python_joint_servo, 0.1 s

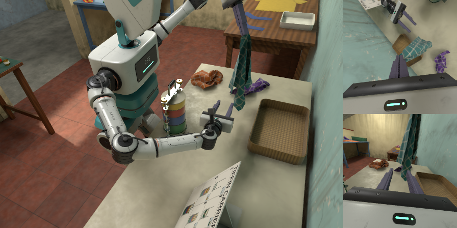R joints 77 44 -91 85 -8 46 -98, 519 -2 162, 2 99 -13, 100 -2 0, 48. L joints 129 35 -84 74 112 -89 -84, 540 134 445, 44 -37 -82, -61 54 -58, 2. Torso joints 285. Base. Camera 661 -837 855, -33 67 -66, 92 39 -6
right.servo_j([1.349, 0.760, -1.594, 1.480, -0.148, 0.808, -1.705])
right.gripper.move(0.048)
left.servo_j([2.256, 0.609, -1.471, 1.288, 1.957, -1.561, -1.458])
left.gripper.move(0.002)
torso.move(0.285)
base.move(0.000, 0.000, 0.000)

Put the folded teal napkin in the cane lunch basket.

right.servo_j([1.343, 0.739, -1.586, 1.468, -0.145, 0.808, -1.707])
left.servo_j([2.211, 0.608, -1.426, 1.226, 2.002, -1.592, -1.637])
left.gripper.move(0.000)
